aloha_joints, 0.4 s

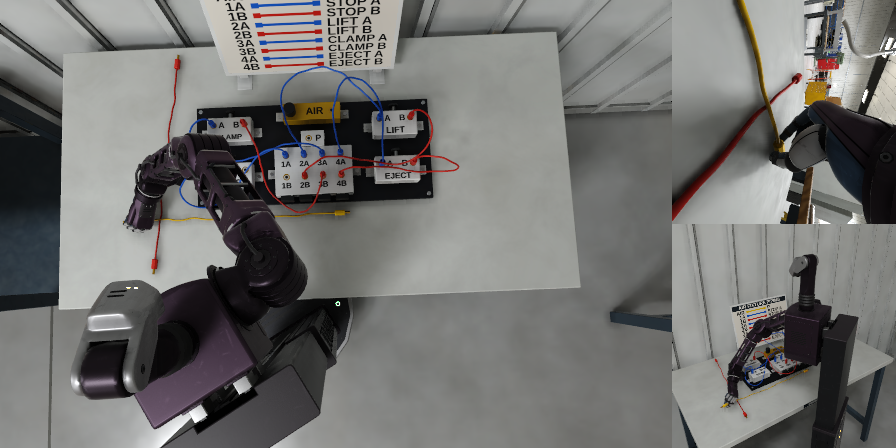R joints 65 1 -136 53 10 38 -8, 417 125 861, 33 60 -73, -88 48 0, 7, tips 13 25 104, 13 54 105, 5 36 62, -8 34 55, -18 33 50. Torso joints 841. Base. Camera 9 -248 2113, 9 -5 -99, -54 -84 -1
[1.132, 0.022, -2.373, 0.930, 0.180, 0.657, -0.131, 0.09, 0.013, 0.025, 0.104, 0.013, 0.054, 0.105, 0.005, 0.036, 0.062, -0.008, 0.034, 0.055, -0.018, 0.033, 0.050, 0.841, 0.000, 0.000, 0.000]

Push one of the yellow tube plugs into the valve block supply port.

[1.132, 0.022, -2.372, 0.930, 0.180, 0.657, -0.131, 0.01, 0.013, 0.029, 0.104, 0.013, 0.048, 0.105, 0.005, 0.036, 0.062, -0.008, 0.034, 0.055, -0.018, 0.033, 0.049, 0.841, 0.000, 0.000, 0.000]
